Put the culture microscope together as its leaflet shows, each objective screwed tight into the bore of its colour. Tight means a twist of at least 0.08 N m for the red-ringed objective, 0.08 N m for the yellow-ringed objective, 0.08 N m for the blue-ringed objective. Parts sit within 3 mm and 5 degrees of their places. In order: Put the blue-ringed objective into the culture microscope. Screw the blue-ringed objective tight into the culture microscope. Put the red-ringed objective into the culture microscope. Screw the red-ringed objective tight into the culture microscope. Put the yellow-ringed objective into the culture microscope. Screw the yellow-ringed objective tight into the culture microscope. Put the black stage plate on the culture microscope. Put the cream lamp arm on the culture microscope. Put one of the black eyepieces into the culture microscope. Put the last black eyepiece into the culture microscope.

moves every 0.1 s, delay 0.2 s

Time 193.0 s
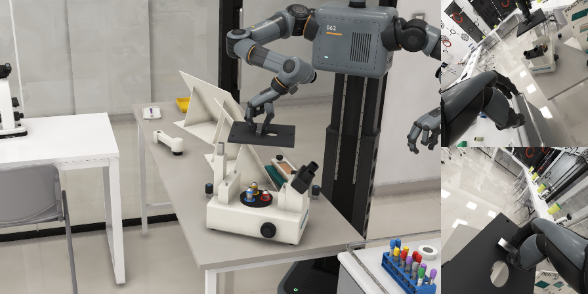C523 R530676702500600500401500517012t517532623i525561624m506560624r486542557e516620780 L655673673500600500594500534045t517484623i526422625m506422624r487460567e732634749

R500540500499510500500e512515492
R497532502499505500500e506513499
R495521503
R496513503
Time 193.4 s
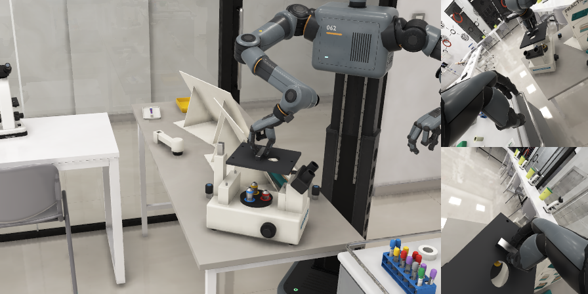C523 R530696701500600499406501533012t518532623i525561624m506560624r486542557e522625775 L655673673500600501594500534045t517484623i526422625m506422624r487460567e732634749

R498506502
R500501501
R501499500t504533484i498480492m500486493
hold
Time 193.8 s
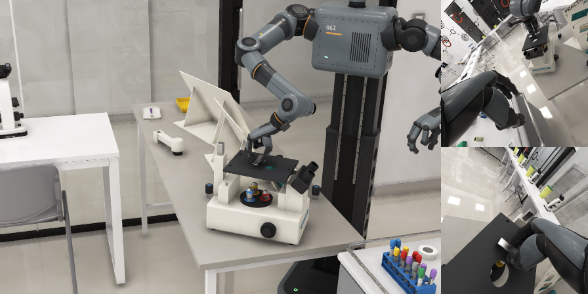C523 R529699702501600499405501533012t518532623i525561624m506560624r486542557e522626776 L655673673500600501594500534045t517484623i526422625m506422624r487460567e732634749

R500498501
hold
hold
hold
